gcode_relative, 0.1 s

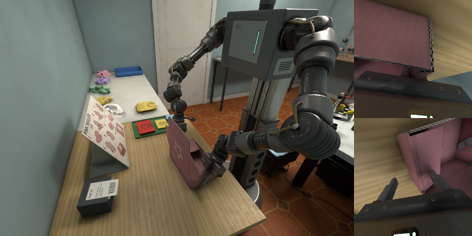R 481 32 68, 16 41 -90, -9 91 40, 85. L 454 271 26, 53 6 -85, -10 99 1, 9. Base. Camera 729 685 667, -29 -80 -53, -94 35 0

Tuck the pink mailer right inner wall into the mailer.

T1 G91 G1 X-0.7 Y5.2 Z-1.1 A-1.9 B-1.4 C-0.4 S69.8
T2 G91 G1 X0.0 Y0.0 Z0.0 A0.0 B0.0 C0.0 S7.5
